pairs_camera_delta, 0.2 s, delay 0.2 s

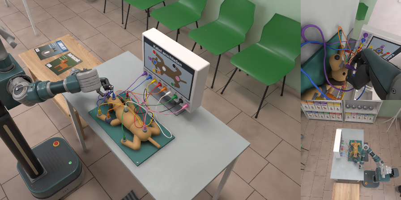R -238 -30 1523, 59 79 -16, 75 -47 47, 2, tips 18 34 106, 18 58 108, 7 45 62, -10 43 56, -22 42 51. Base. Camera 1209, 0 -67 -74

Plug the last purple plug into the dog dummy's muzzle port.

position x=-2 y=+3 z=+5 rotation rx=+0.0 ry=-0.1 rz=+0.0 grip=-2 thumb thumb_x=+2 thumb_y=+9 thumb_z=-4 index index_x=+2 index_y=-9 index_z=-5 middle middle_x=+0 middle_y=+0 middle_z=+0 ring ring_x=+0 ring_y=+0 ring_z=+0 little little_x=+1 little_y=-1 little_z=+1 | base forward=+0 left=+0 turn_left=+0.0
